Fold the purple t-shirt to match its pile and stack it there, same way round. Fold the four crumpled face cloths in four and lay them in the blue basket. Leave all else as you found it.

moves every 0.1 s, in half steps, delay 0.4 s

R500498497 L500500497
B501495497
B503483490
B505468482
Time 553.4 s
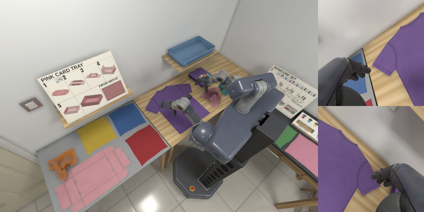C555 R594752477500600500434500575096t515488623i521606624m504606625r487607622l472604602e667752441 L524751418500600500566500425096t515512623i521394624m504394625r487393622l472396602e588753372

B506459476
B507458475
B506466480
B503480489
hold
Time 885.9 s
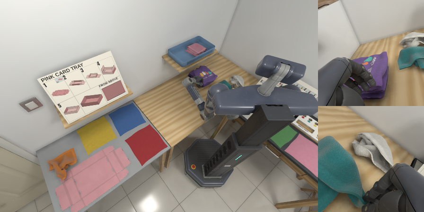C555 R691797501492597524556485581000t514537626i522549625m504550625r487547622l472549609e635738407 L601770503546588511454534418037t515479624i521427625m504428625r487427622l472425609e600767420

Rm500494497
R503500500
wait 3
R494486497504494499500e511518477
R489472497507488496500e523532458
R487466496506486494500e523530460
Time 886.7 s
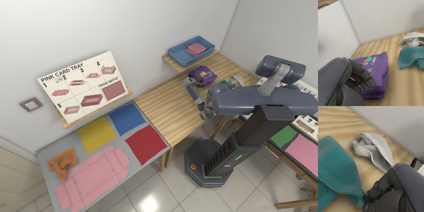C555 R691797502492597524556485581000t514538626i521550626m504550626r487547622l472549609e635738407 L601770503546588511454534418037t515479624i521427625m504428625r487427622l472425609e600767420

R487466496506486494500e517520472
R487468499507486496500
R487468499507486496500
R487468496507486496500
R489468497507486496500
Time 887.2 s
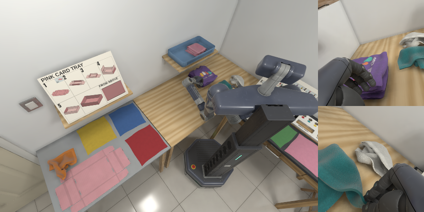C555 R689790501493596527548479585000t514538626i521550626m504550626r487547622l472549609e639744399 L601770503546588511454534418037t515479624i521427625m504428625r487427622l472425609e600767419

R489468497507486496500
R489470497506486494500
R494480497
hold
R501500499
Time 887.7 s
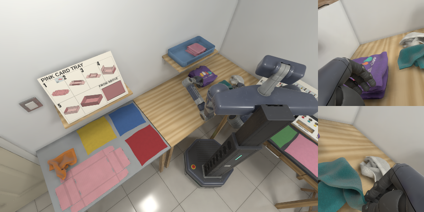C555 R685782501493594533535471589000t514538626i521550626m504550626r487547622l472549609e644748393 L601770503546588511454534418037t515479624i521427625m504428625r487427622l472425609e600767420

hold
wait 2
R493472501507494499500
R487446504514488497500
R484436504516488499500
R483436506517488500500e508508497
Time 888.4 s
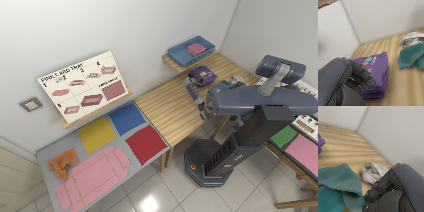C555 R684779501494594534531470590000t514538626i521550626m504550626r487547622l472549609e645749392 L601770503546588511454534418037t515479624i521427625m504428625r487427622l472425609e600767420

R483436506516488499500e510508501
R483438506516488499500e514512503
R483438506516488499500
R483438506516488499500
R484436507517488500500
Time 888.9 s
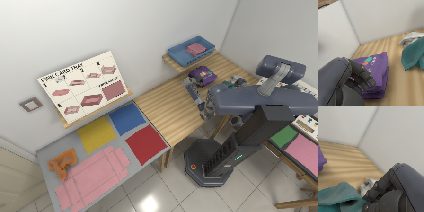C555 R680765503491589545522458588000t514538626i521550626m504550626r487547622l472549609e648752391 L601770503546588511454534418037t515479624i521427625m504428625r487427622l472425609e600767420

R486438506517488500500
R489436506516490499500
R490436504514492500500
R492438503516492501500
R492438503516490501500
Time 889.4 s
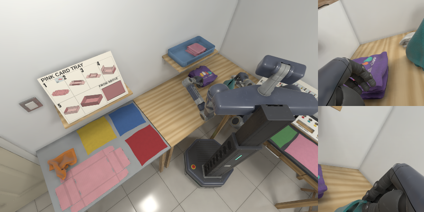C555 R675746506487581557511444582000t514538626i521550626m504550626r487547622l472549609e652755394 L601770503546588511454534418037t515479624i521427625m504428625r487427622l472425609e600767419

R494436503513490501500
R494436503514492503500
R493438504516492501500e476480538
R493438504514492500500e455460540
R493438504514492500500e432432540
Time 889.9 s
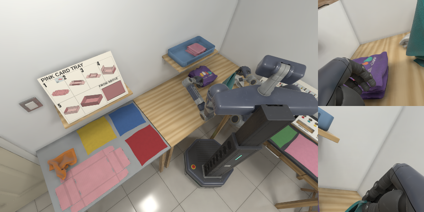C555 R672728508481573566504434575000t514538626i521550626m504550626r487547622l472549609e652756403 L601770503546588511454534418037t515479624i521427625m504428625r487427622l472425609e600767419

R492442503514492503500e417402532
R496462501508494503500e438420523
Re476466510
R503498497
hold
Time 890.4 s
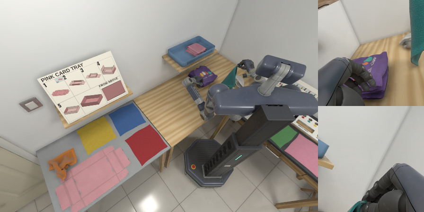C555 R670713510476565573499425566000t514538626i521550626m504550626r487547622l472549609e638741413 L601770503546588511454534418037t515479624i521427625m504428625r487427622l472425609e600767419

hold
hold
hold
hold
hold
